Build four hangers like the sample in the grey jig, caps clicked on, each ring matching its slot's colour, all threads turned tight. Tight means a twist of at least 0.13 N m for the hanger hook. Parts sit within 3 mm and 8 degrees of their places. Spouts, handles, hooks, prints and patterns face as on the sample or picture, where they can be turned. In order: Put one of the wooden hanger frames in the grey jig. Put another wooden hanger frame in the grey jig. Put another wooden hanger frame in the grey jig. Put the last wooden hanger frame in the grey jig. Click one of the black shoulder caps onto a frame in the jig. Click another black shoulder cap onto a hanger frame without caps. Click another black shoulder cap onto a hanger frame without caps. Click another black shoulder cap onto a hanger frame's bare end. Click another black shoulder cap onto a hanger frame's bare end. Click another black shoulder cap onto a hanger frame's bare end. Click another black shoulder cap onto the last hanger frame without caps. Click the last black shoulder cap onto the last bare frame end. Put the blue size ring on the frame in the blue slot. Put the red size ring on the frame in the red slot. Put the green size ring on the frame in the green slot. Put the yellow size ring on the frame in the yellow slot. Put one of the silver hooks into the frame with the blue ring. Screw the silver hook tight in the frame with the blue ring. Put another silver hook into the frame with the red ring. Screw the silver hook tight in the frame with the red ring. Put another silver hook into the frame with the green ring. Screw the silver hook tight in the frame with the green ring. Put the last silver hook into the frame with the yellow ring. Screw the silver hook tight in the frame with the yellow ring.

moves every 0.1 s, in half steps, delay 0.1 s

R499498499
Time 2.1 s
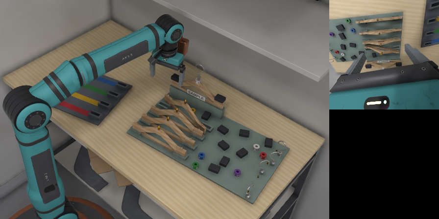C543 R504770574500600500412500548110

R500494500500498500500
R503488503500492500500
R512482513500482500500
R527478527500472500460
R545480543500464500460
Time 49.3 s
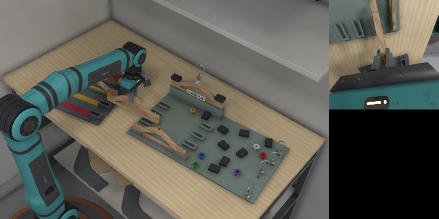C543 R467812591496600495446493416011

R373498572497494506500
R375500573497494506500
R373500572
R373500572496496504500
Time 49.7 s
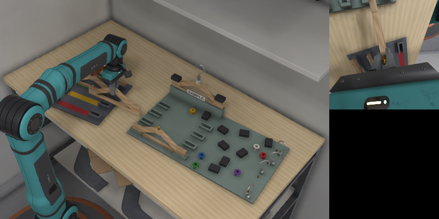C543 R446812604494600492449490415011

R373502572496496504500
R375504573496494504500
R379510569497496506500
R388516564497496506500
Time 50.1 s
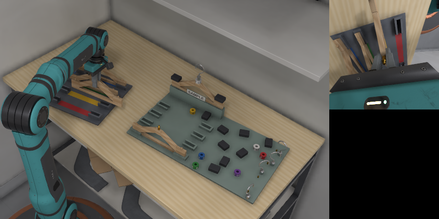C543 R426813616493599489451487414011

R414522548
R443524533498496504500
R471520516
hold
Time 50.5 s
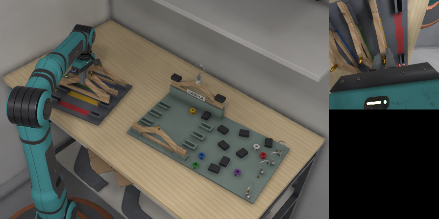C543 R413817624491599487453485413011

hold
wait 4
R503498497
hold
hold
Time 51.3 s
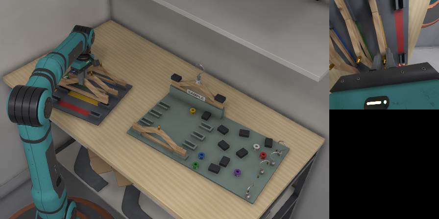C543 R412818624491599487454484413011

hold
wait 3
R501502499
R501508499
R501510499
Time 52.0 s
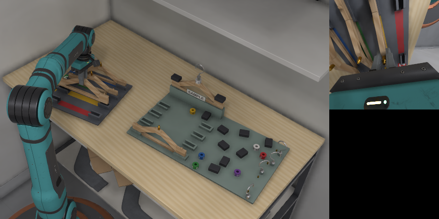C543 R412818624491599487454484413011

R501508499
R503504497
R504502496500500497500
R502500496
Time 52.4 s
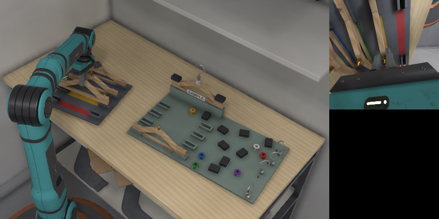C543 R413820624491599487454484413011

R500500497499500496500
R500500500502500496500
R500502503504500496500
R497504497513500494500
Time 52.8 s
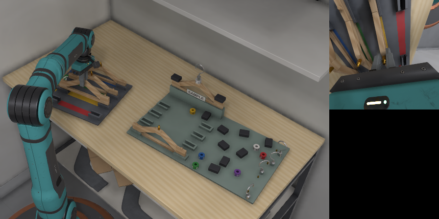C543 R413820624493599487453486413011

R495508491520500490500
R495514488525500488500
R495516488519500491500
R498516491512500495500
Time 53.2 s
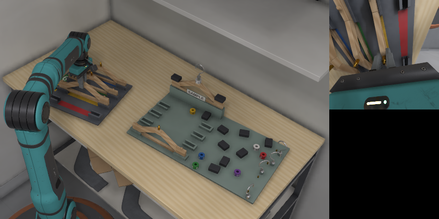C543 R412822623498600497453497412011

R497514494
hold
hold
hold
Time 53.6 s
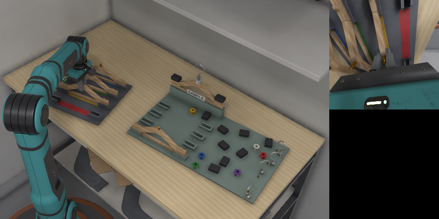C543 R412825623500600501453500412011

R500498497
hold
hold
R501498499500500500519
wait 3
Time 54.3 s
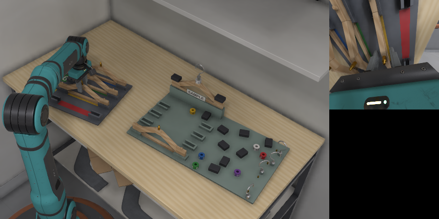C543 R412825623500600501453500412030

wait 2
R500484497
R500468497
R505444493
R515430487500502500500
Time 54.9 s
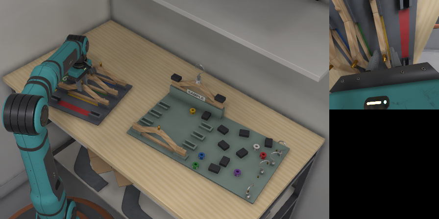C543 R412822622500600501453500412030

R541430465500504500500
R569440442500504500504
R593456424500506500500
R603472414
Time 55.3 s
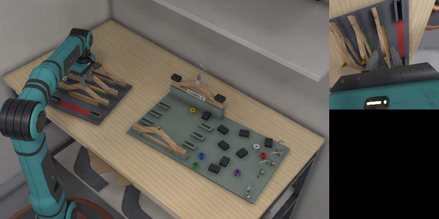C543 R419812617499600501451500413034

R610484410499506499500
R612492409
R613496408499506499500
R613498408
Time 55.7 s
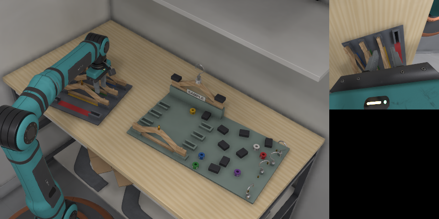C543 R437809603499600501449500414034

R613498408499506499500
R613498408
R613498408499506499500
R612500406
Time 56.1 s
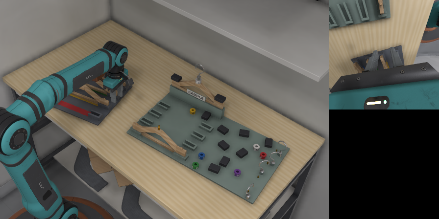C543 R455809588499600501446500416034

R613500408499506499500
R613500408
R613500408497506497500
R613500408
